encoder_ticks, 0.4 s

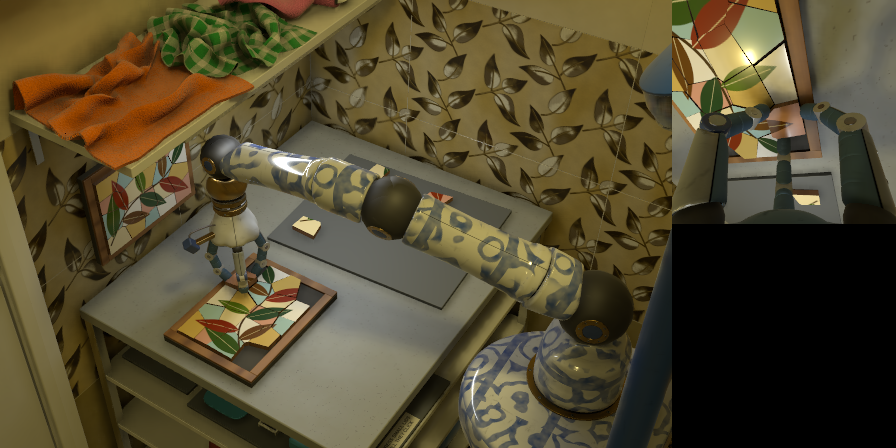R joints -18 66 -31 40 32 86 43, 663 98 35, -12 7 -99, 69 -71 -13, 41, tips 0 -27 147, 25 15 146, -26 15 146. Torso joints 441. Base. Camera -162 1028 1206, 42 -63 -65, -84 -55 -1
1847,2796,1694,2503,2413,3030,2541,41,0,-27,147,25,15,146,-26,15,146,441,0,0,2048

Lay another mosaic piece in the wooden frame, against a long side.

1845,2794,1694,2509,2412,3028,2540,46,0,-30,147,26,16,146,-29,16,147,441,0,0,2048
